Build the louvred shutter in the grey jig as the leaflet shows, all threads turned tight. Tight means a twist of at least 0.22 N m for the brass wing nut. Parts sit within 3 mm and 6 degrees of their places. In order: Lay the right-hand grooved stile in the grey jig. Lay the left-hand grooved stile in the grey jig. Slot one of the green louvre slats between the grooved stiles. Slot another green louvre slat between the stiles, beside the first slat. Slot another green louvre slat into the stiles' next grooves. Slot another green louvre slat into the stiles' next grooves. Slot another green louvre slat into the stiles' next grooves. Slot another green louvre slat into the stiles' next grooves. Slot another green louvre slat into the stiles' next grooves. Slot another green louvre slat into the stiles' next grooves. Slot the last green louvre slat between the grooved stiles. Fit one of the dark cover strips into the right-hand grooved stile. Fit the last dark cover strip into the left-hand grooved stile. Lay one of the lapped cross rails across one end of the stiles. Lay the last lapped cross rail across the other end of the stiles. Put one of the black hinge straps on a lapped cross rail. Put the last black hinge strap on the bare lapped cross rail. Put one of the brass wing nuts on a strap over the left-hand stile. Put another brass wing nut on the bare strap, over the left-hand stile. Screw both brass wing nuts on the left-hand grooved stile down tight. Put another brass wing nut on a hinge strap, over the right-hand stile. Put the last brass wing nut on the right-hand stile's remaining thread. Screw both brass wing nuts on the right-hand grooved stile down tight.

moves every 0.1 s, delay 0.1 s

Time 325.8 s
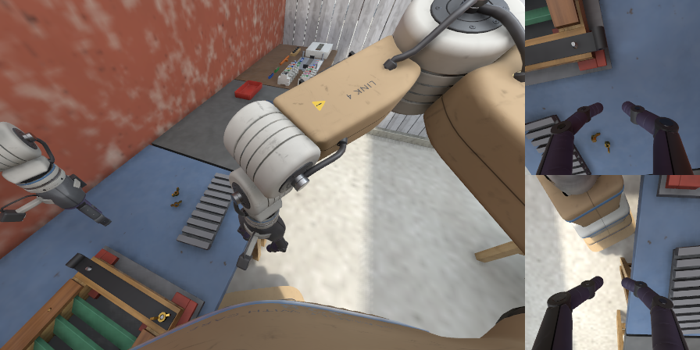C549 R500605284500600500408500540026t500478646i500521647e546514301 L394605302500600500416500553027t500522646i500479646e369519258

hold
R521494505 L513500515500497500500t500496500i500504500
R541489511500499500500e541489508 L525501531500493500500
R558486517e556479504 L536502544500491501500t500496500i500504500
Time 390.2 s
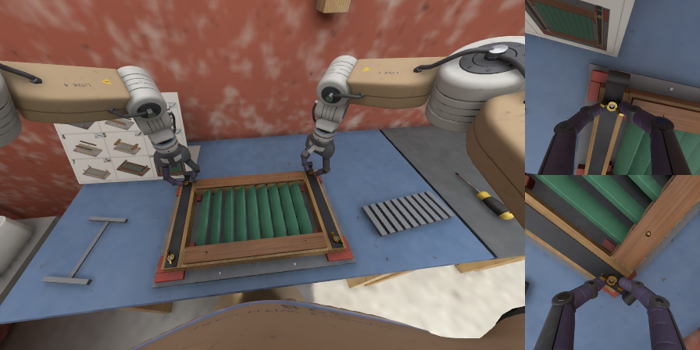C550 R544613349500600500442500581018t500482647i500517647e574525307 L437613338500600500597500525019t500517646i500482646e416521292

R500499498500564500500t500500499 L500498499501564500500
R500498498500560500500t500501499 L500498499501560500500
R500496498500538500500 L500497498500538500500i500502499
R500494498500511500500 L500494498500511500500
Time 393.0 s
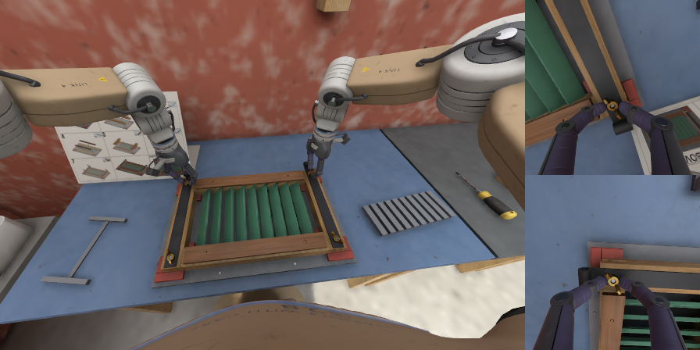C550 R543613349500600500501500400018t500482646i500517647e573521306 L437613338500600500407500536018t500517646i500483647e414524292

R501498499500560500500 L500498498500560500500
R500499498500562500500 L500499498500563500500
R500499498500562500500e496507502 L500499498500563499500e504496500
R500499499500562500500e495502501 L500499498500563499500e504499501
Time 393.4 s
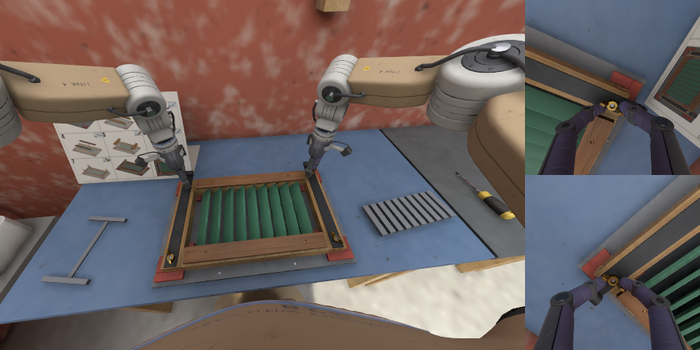C550 R543613349500600500432500426019t500482646i500518647e574525307 L437613338500600500457500590018t500518646i500483647e415521292

R500498499500562500500i500499500 L500499498501563500500e502501501
R500499499500562500500t500501500i500498499e496503501 L500499498501563500500t500499499i500500499e503503501
R500499498500562500500e496499500 L500498499500563500500e502503501
R500498499501562500500e496499500 L500498499500563500500e502503501
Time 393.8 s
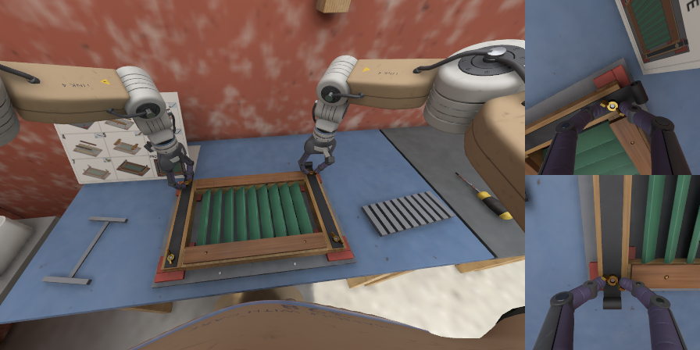C550 R544613349500600500400500505018t500482646i500517647e574526308 L437613338500600500543500590019t500518646i500483647e415521292

R500498499501563500500e497502501 L500499498500563500500e503503501
R501499498500563500500e498504501 L500499498500563500500t500499500i500502500
R501499498500563500500e496501500 L500499498500564500500e503500501
R500499498500562500500 L500498499500563499500
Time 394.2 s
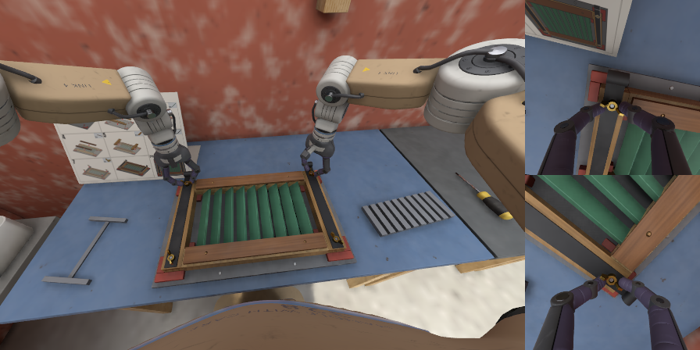C550 R544613349500600500441500581018t500482646i500517646e574526307 L437613338500600500597501522019t500518646i500482647e416521292

R500499498500562500500i500499500e498504501 L500499499500563499500
R500498498500558501500t500501500 L500498499500559500500t500499500
R500496498500538500500 L500496498501538500500
R500494498500512500500 L500494498500512500500i500502499
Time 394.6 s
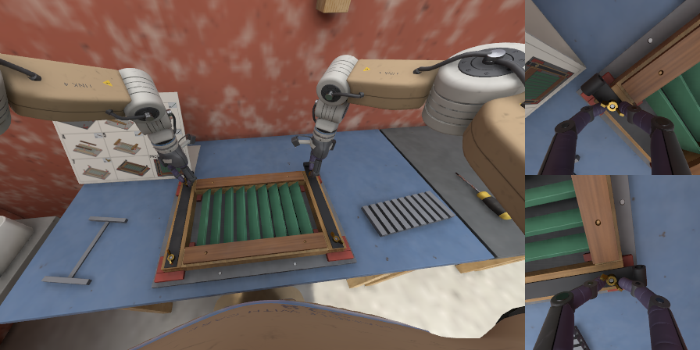C550 R544613349500600500524500597018t500482646i500517646e574527308 L437613338500600500579500439018t500517646i500483647e417517291

R499492498500478500500 L500491499500478500500i500502499
R499490498501453500500e495486498 L500490499500452500500
R500490498500440500500i500501500e494482497 L500491498500439500500
R501491498500438500500e494488498 L500492497500438500500i500500501
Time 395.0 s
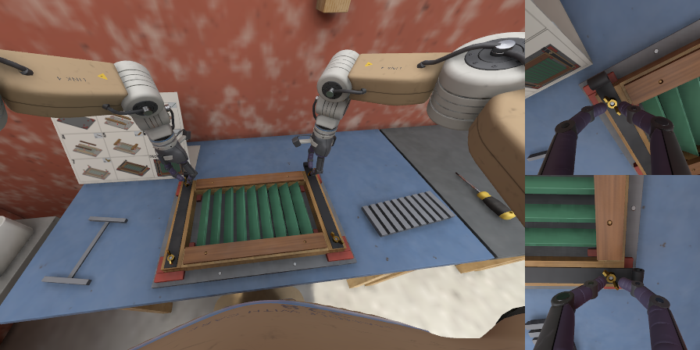C550 R543610349500600500471500596017t500483646i500516646e574522307 L437610338500600500599500488016t500517646i500484646e416518291

R501494498500438500500e494490498 L500495497500438500500t500501500
R501497498500437500500e494491498 L500497498500437500500i500499500
R500498498500436500500e494495499 L499499498500437500500
R500499498500436500500e495501501 L499499498500437501500e504507502
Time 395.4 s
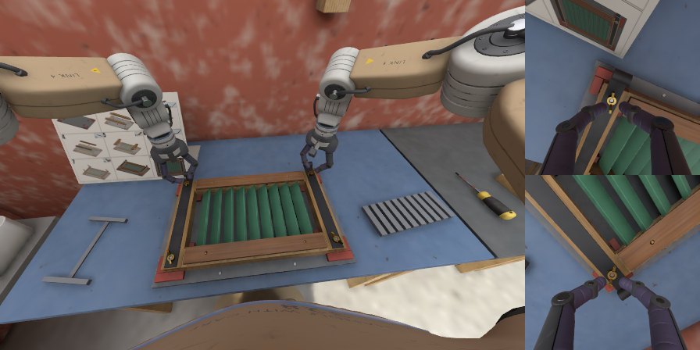C550 R544609349500600500407500538018t500483646i500517646e573518306 L437608338500600500572499569017t500518646i500484646e413522291

R500499498500438500500e496504501 L500499498499437501500e506502502
R500499498500437500500 L501499498500437500500e505499501
R500499498500437500500e496503501 L501499498500437500500
R500498498500438500500 L500499498500438500500e505503502
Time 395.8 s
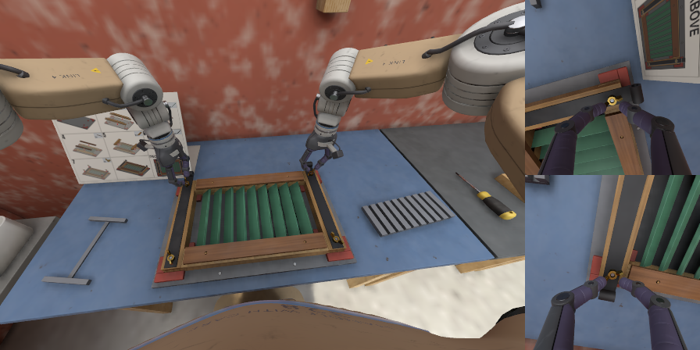C550 R543609349500600500408500461018t500483646i500517646e572518306 L437609338500600500502500600018t500518646i500483646e413522291

R501500498500438500500e497505501 L500499498500438500500e505501502
R501500499501437500500e497505501 L500500498500437500500e505501502
R501508498500438500500e497508502 L500507498500438500500
R500513498500441500500e495512503 L500514498500441500500e504514504
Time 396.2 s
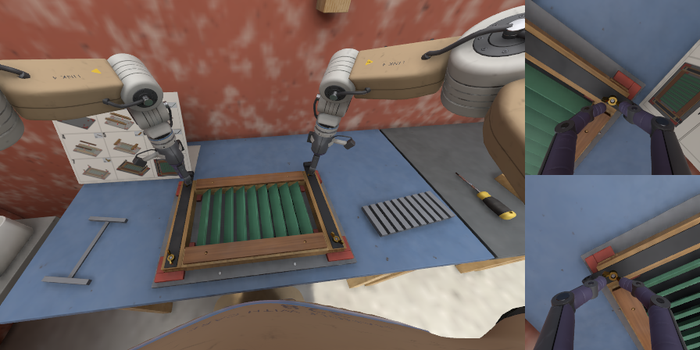C550 R544610349500600500482500402018t500483646i500517646e573519306 L437610338500600500417500556018t500518646i500483646e413523292

R500511498500462500500e496512503 L499512498500462500500e505511503
Re498508502 L500504498500484500500
R500499498501497500500
R500498498
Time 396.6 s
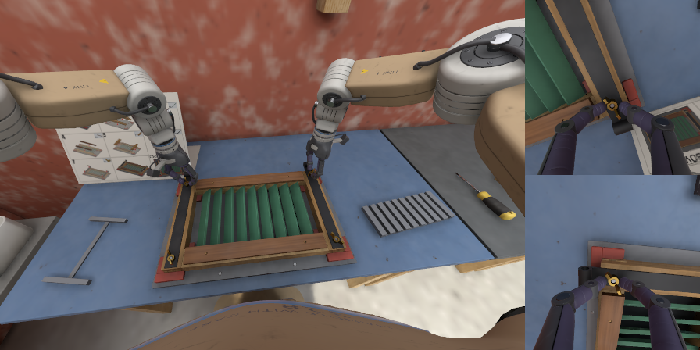C550 R544614349500600500516500401018t500483646i500517646e573522307 L437613338500600500403500525018t500518646i500483646e413526292

hold
R500498499500505500500 L500498499500504500500
R500499498500525500500 L500498499500525500500
R500499498500548500500 L500499498500548500500
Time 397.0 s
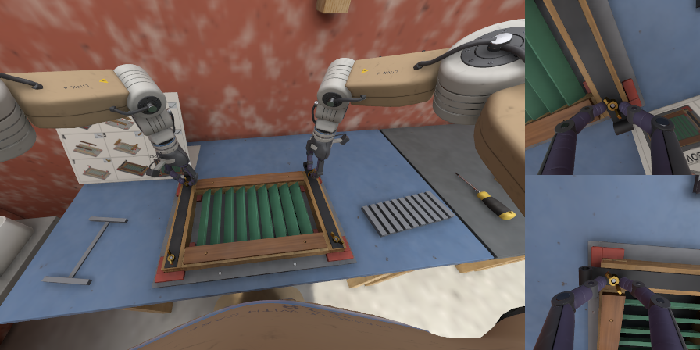C550 R544613349500600500511500401018t500483646i500517646e573522307 L437613338500600500404500530018t500518646i500483646e414526292

R501499498500561500500 L500499498500561500500
R501499498500563500500i500499500e499510502 L500498498501562500500
R500499498500563500500e496506501 L500498498501562500500t500499500
R500499498500564500500e495503501 L500498499500563500500e504499500
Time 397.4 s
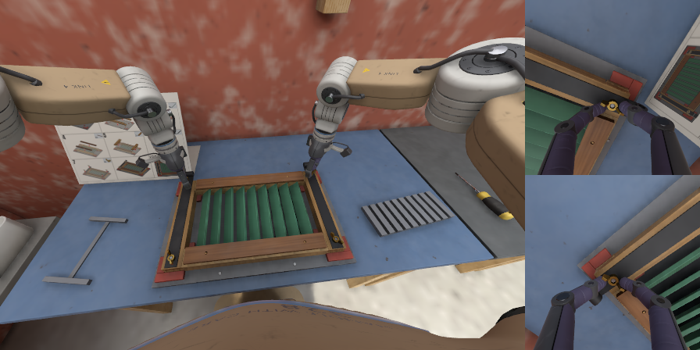C550 R544614349500600500433500426019t500483646i500518647e574526307 L437613338500600500458500591019t500518646i500483646e415522292

R499499499500563500500i500498500e495503501 L500499499500562500500
R500498499500563500500e496501500 L500499498500562500500e503504502
R500499498500564500500e496501500 L500499498500563500500e503505502
R501499498500564500500e497502500 L500499498500563499500t500499500e503505502
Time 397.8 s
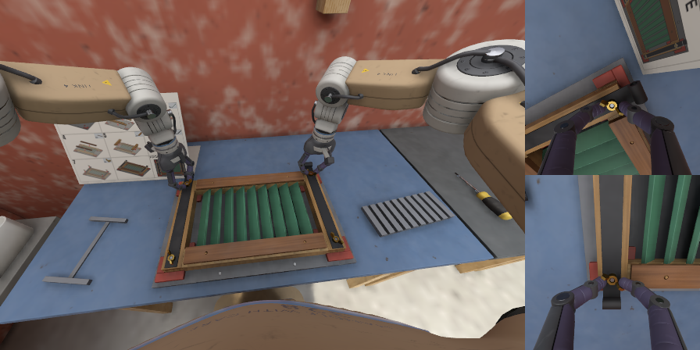C550 R543614349500600500401500516018t500483646i500517647e574526307 L437613338500600500553500585019t500518646i500482646e415521292

R501499499500564500500e497502500 L500499498500563500500i500502501e503501501
R500499498500562500500e496501500 L500499498500562500500e503502501
R500498498501563500500 L500499498500563500500e502503501
R500498498501563500500e497501500 L500498499500563499500
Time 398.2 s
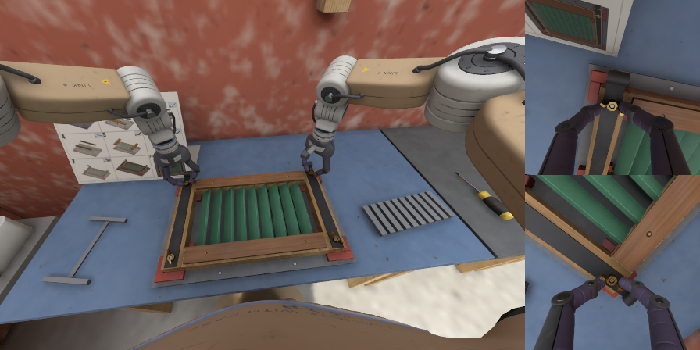C550 R543613349500600500442500581018t500483646i500517647e574526307 L437613338500600500597500523019t500518646i500483648e415521292

R500499498500563500500 L500499499500562500500t500498499i500502499
R500498498500560500500 L500498499500559500500
R500496498500538501500 L500496499500537500500t500499499
R500494498500511500500 L500494498500511499500i500502499
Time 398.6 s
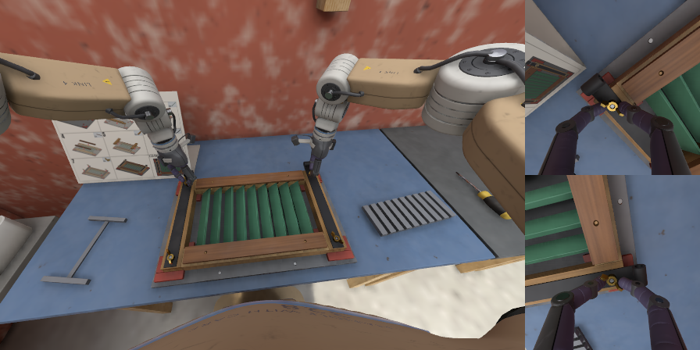C550 R544613349500600500522500598018t500482646i500517647e574527308 L437612338499600500582500443017t500517646i500483647e417518291

R500492498500478500500 L500491498501478500500
R499490498500453500500 L500490498500453500500
R500490498500440500500e494484498 L500491498500440500500t500501500i500501499
R500492498500437500500i500501500e493482497 L499492498500437500500t500501501i500499500
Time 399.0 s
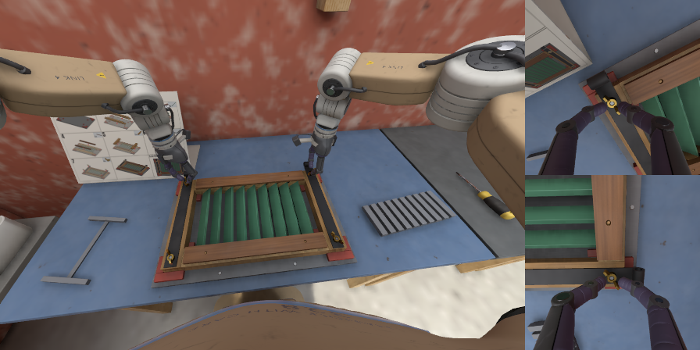C550 R543610349500600500474500597017t500483646i500516647e574524307 L437609338500600500599500488015t500517645i500485646e415518291

R501494499500437500500e494488498 L499495498500436500500
R501497498500437500500 L500498498500437500500
R500498499500437500500 L500499498500437500500
R500499498500438500500e494497499 L500499497499438501500e504505502
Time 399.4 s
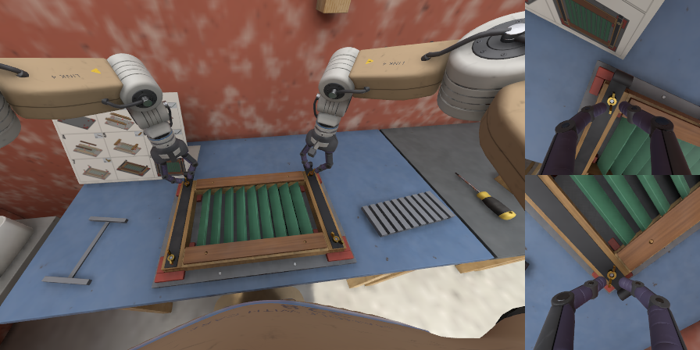C550 R544609349500600500413500550018t500483646i500517647e573520306 L437609339500600500578499562017t500517646i500484646e414521291

R500499498500438500500e496501500 L500499498499438501500e507501502
R501498498500438500500e497503501 L501498498500438500500e506500501
R501499498500437500500e497504501 L501498498500436500500e503501501
R500499498500436500500 L500499498500436500500e504500501
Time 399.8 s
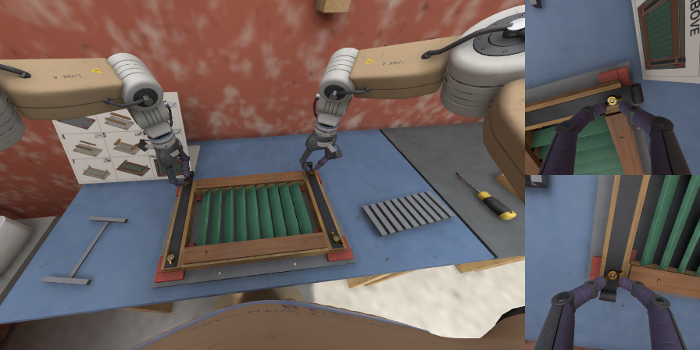C550 R544609349500600500411500455018t500483646i500517647e573518306 L437609338500600500490500600017t500517646i500484646e413522292

R500499498500437500500e495502501 L500499498500437500500
R500500498500438500500e497505501 L500501498500438500500e504504502
R500508498500438500500e498509502 L500508498500438500500
R500514499501441500500e496511503 L500514498500441501500e505511503
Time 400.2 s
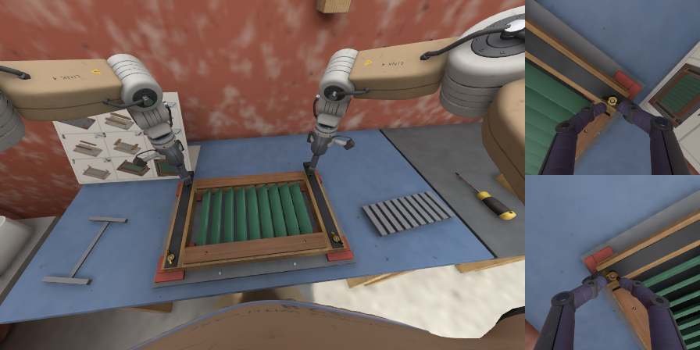C550 R543610349500600499479499402018t500483646i500517647e573519306 L437610338500600500417500556017t500517646i500484646e413523292

R501511498501461500500e496510503 L500511498500461500500
R501504498500484500500 L500503498500484500500
hold
hold
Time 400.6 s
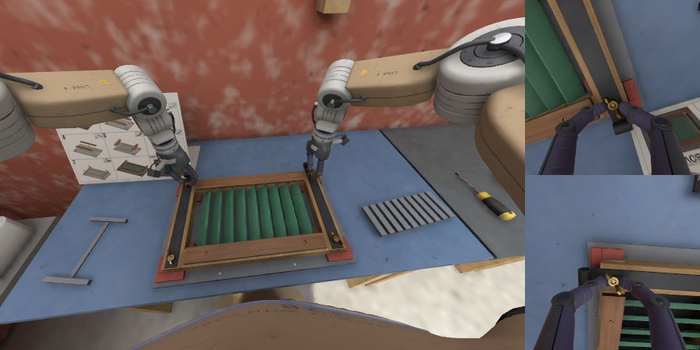C550 R544614349500600500514500401018t500483646i500517647e572522307 L437614338500600500403500523017t500517646i500484646e413526292

hold
hold
R500498499500521500500 L500499499500522500500
R500498498500542500500 L500499499500544500500
R501499498500553500500 L500498498500555500500
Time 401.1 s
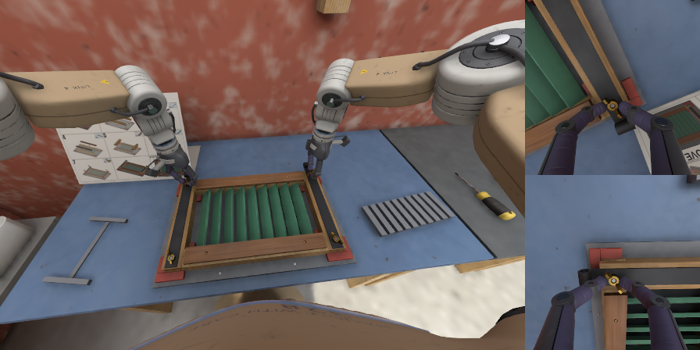C550 R544614349500600500495500400018t500483646i500517647e573522307 L437614338500600500409500542017t500517646i500484646e414525292

R501499498501553500500 L500498498500555500500
R500499498500554500500i500499500 L500498498500555500500
R500499498500554500500e495505501 L500498498500555500500t500499499e504498500
R499499498500553500500i500498499e494499500 L500499498500555499500
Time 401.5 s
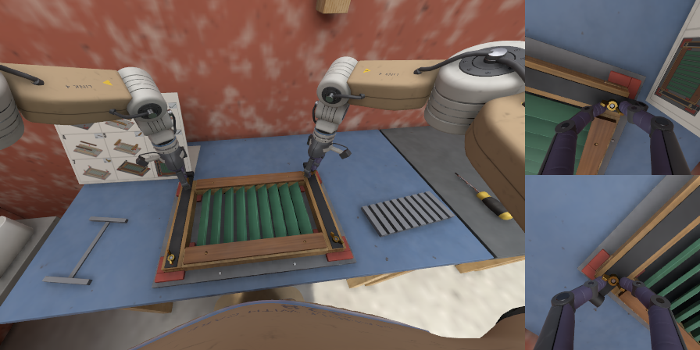C550 R544614349500600500421500439018t500483646i500518647e574526307 L437613338499600500475500597019t500518647i500483647e415521292

R499498498500553500500 L500499498500555499500e502503501
R500499499500553500500e495503501 L500498498501554500500e501505501
R501499499500554500500e495500500 L500499499501555500500
R501498498500554500500 L500499498500556500500e503502501
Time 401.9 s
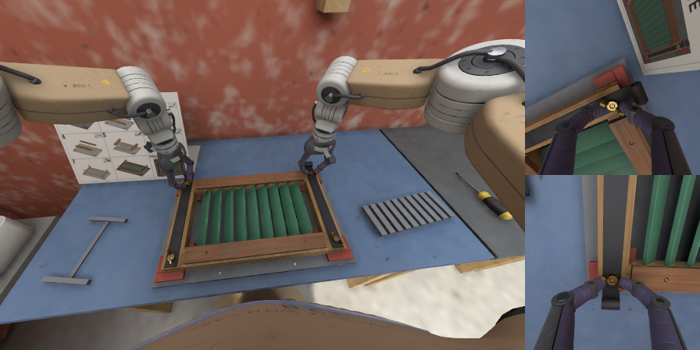C550 R543614349500600500400500500018t500483646i500517646e574526307 L437613338500600500541500591019t500518646i500483647e415521292

R501499498500552500500e496502501 L500498498500554500500t500498500e502503501
R501499499500552500500i500498500 L500499498500554500500
R500498498500550500500e496501500 L500499499500554500500e504500501
R500499498500547500500 L500498498500552500500i500501500e502503501
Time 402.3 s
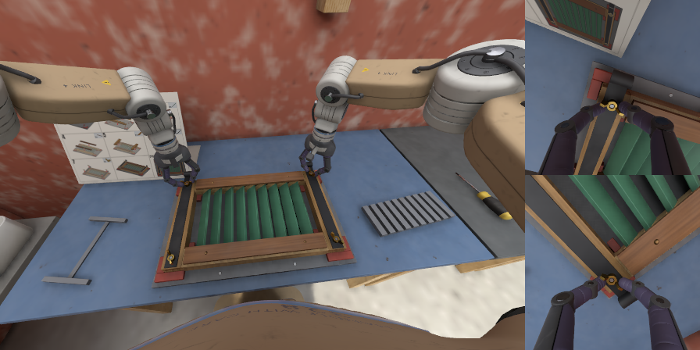C550 R544614349500600500432500574018t500482646i500517647e574526307 L437613338500600500596500527019t500518646i500482647e416520292

R500499498500544500500e495499500 L500499499500549499500
R500499498500543500500 L499499499500548500500i500502499
R500499498501542500500e496500500 L500498499500547500500
R500499498500543500500 L500499499500548500500t500498499i500503499
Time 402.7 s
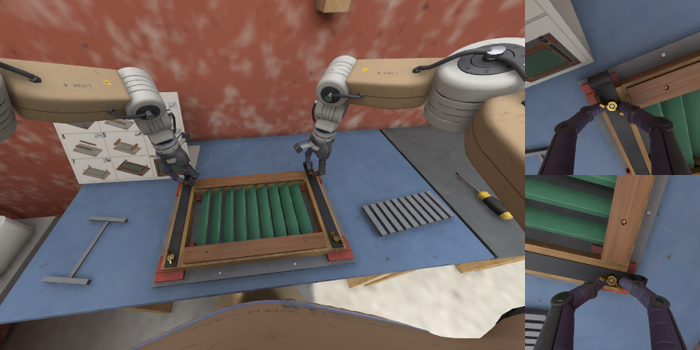C550 R544613349500600500479500598019t500482646i500517647e574526307 L437613338500600500595500468019t500518647i500482647e416520292

R500499498500540500500 L500499499501545499500
R500499498500527500500 L500498499501530499500
Rt500502499 L500498499i500504499
hold
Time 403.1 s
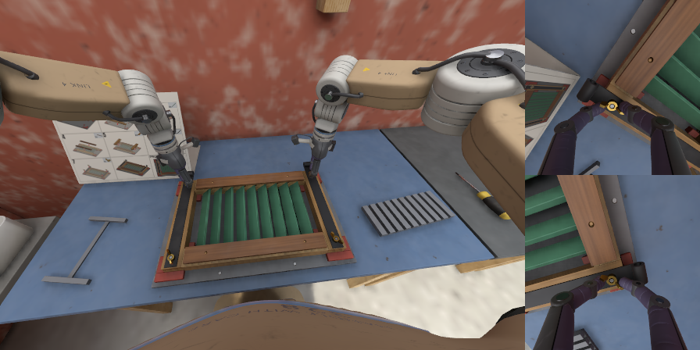C550 R544613349500600500524500597020t500481646i500518647e574527308 L437613338500600500568500427020t500519646i500482647e417516291

Rt500503499i500497499 L500499499500501500500
Li500504499
Lt500496499i500505499
Rt500499499i500501499 L500498499500500500500t500500499i500500499
R499498498500496500500t500498499i500502499 L500498499500495500500t500501498
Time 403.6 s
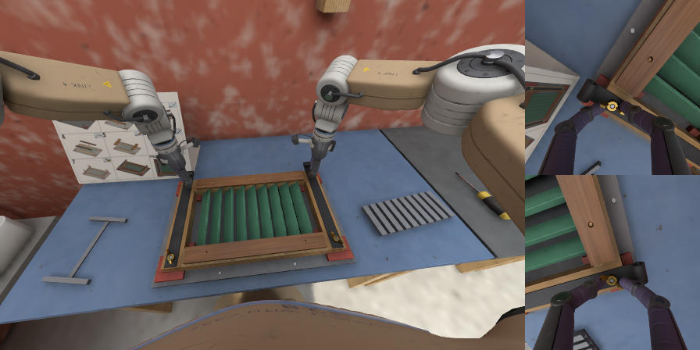C550 R544613349500600500523500597020t500482646i500518647e574527308 L437613338500600500568500427020t500519646i500482647e417516291

R499496498500490500500i500502499 L501496499500490500500t500501498i500499499
R500492498500485500500t500498500i500503500 L501491498500485500500t500501499i500498499
R500487498500483500500t500493500i500507500 L500486498500483500500t500506500i500493500
R501478497500483500500t500485500i500514501 L500478496500483500500t500513501i500485499
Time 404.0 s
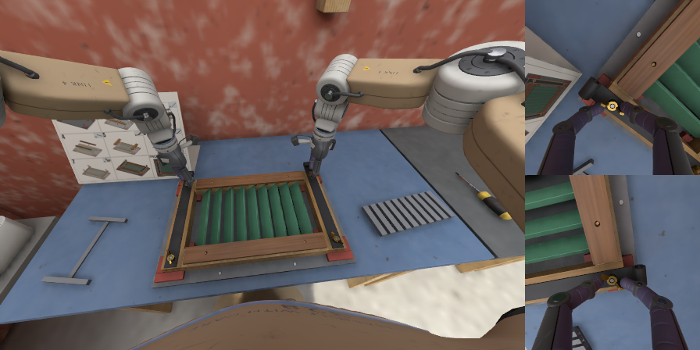C550 R543612349500600500510500599024t500479646i500520646e574526307 L437612338500600500577500436023t500520645i500480646e417516291

R501471494500483500500t500488500e499476495 L500471493500484500500i500487500
R502464487500489500500i500508500e506467491 L501464486500490500500t500508501i500491500
R502460479500496500500e510466489 L502461479500496500500i500497501
R503459474e513468487 L503459475
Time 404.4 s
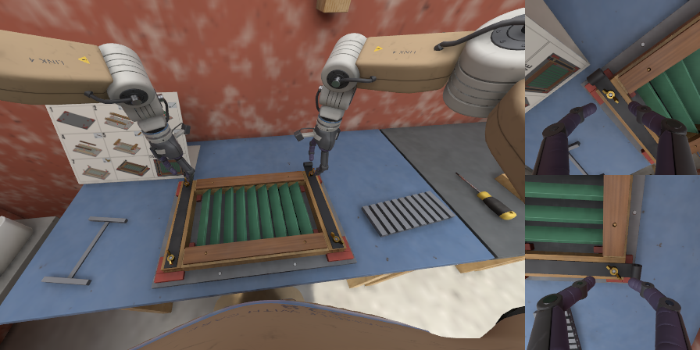C550 R544602347500600500489500599049t500466646i500532647e576516305 L437601336500600500588500453048t500532646i500468646e414510288

R503458473e511466484 L503459474t500501500
R502465477e507473486 L502465477
R502472482e505481489 L501472482
R501481487e502488493 L501481488
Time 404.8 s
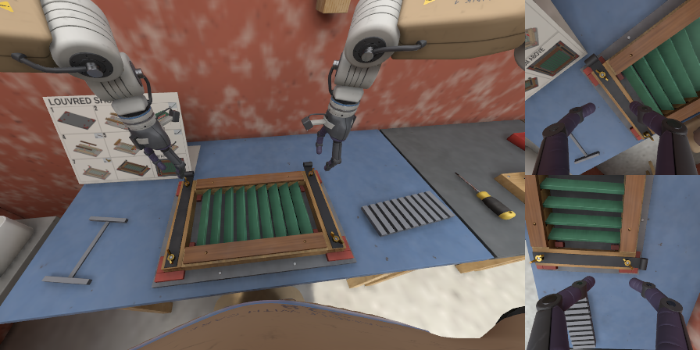C549 R545585337500600501488499599050t500466646i500533646e583501298 L438585326500600501589500454050t500534646i500467647e408497280

R501489492e499492495 L501489492
R500494496
hold
hold
